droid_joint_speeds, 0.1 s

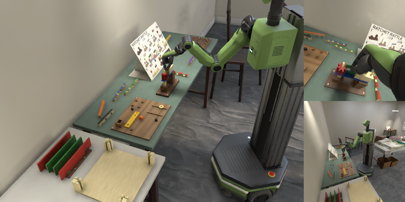R joints 23 17 116 -101 45, 559 -271 159, 18 15 -97, 74 -67 4, 0, tips 15 40 125, 17 53 125, 7 45 62, -10 43 55. Torso joints 661. Base. Camera 871 1307 1131, -10 -79 -61, -99 16 -5

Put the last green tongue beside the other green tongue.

[-0.01, 0.00, -0.01, 0.02, 0.00, 1.00, 0.000, 0.000, 0.000, 0.000, 0.000, 0.000, 0.000, 0.000, 0.000, 0.000, 0.000, 0.000, 0.000, 0.000, 0.000, 0.00]
